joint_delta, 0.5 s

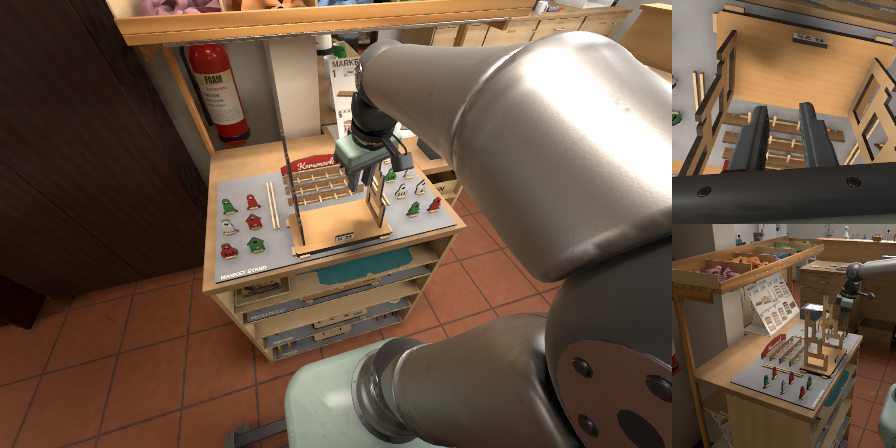R joints 8 -15 2 118 3 66 -24, 381 -31 208, 20 1 -98, -27 96 -4, 24. Torso joints 394. Base. Camera 7 129 551, 62 -18 -76, -28 -96 0

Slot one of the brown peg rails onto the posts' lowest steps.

R446568539424484572399500 B500500500
